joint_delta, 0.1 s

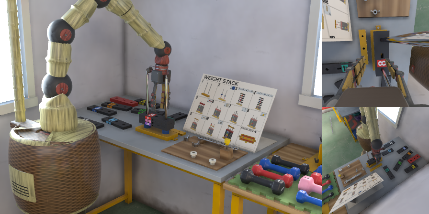R joints 21 8 31 96 -2 50 74, 501 -183 852, -9 0 -100, -99 6 9, 67. Torso joints 91. Base. Camera -1257 -1561 1562, 75 58 -30, 62 -79 1

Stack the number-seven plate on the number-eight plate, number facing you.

R473553482438504526523500 B500500500
